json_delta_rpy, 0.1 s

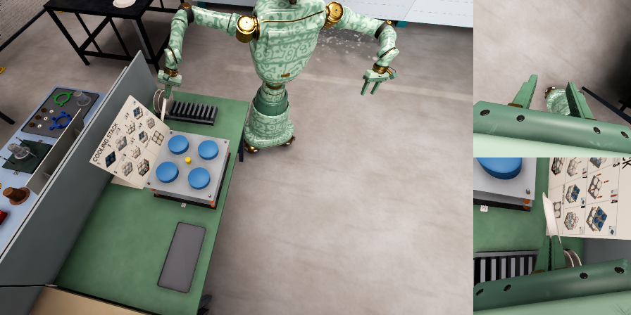R 274 -720 270, 28 -42 -86, -15 -90 40, 2. L 469 351 217, 24 -11 -96, -8 -99 9, 50. Base. Camera 1190 -544 1127, -48 10 -87, 23 97 -2

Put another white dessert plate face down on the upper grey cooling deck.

{"right": {"position": {"x": 23.0, "y": -0.2, "z": 1.3}, "rotation": {"roll": -3.2, "pitch": 0.4, "yaw": 1.9}, "grip": 0.00}}
